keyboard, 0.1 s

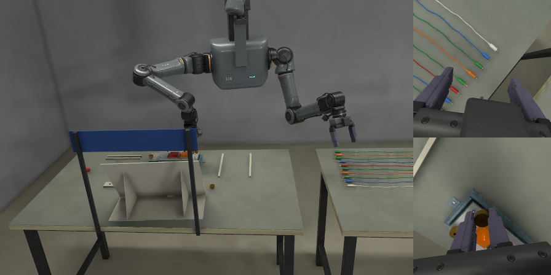R -139 857 1783, 0 100 0, -70 0 -71, 23. L 607 771 1582, 16 91 -39, -93 0 -37, 94. Base. Camera 958, -3 40 91, 100 7 0

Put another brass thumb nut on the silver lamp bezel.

R> d2 f3 w7 q7 x9
